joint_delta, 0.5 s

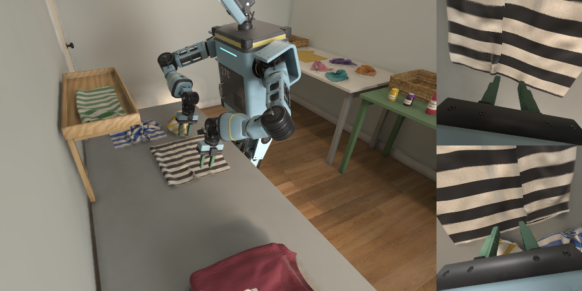R joints 83 20 -112 114 51 -75 13, 343 -51 856, 24 1 -97, 97 2 24, 40. L joints 74 60 -102 124 46 -67 -14, 347 260 857, 24 -1 -97, -97 -1 -24, 37. Torso joints 515. Base. Camera 715 1145 1611, -36 -75 -56, -90 44 0

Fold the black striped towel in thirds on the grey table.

R485504506569570476531500 L487533493576561453507503 B500500500
